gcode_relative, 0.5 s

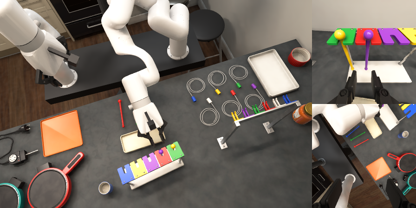R 360 -154 412, 4 10 -99, 86 -50 -2, 89. L 586 88 125, 85 15 -50, 18 -98 0, 32. Camera 822 96 1015, -40 3 -92, 24 97 -8

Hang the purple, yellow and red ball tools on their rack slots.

T1 G91 G1 X0.0 Y0.1 Z0.0
T2 G91 G1 X18.5 Y-0.6 Z-0.6
